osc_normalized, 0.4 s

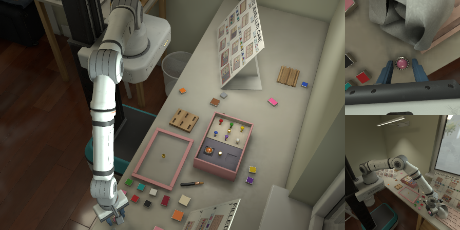R 297 -630 18, 7 -4 -100, -52 -85 0, 41. Base. Camera 677 -993 1279, -24 55 -80, 92 39 0

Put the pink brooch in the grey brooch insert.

[0.000, 0.000, 0.000, 0.000, 0.000, 0.000, 0.65, 0.000, 0.000, 0.000]
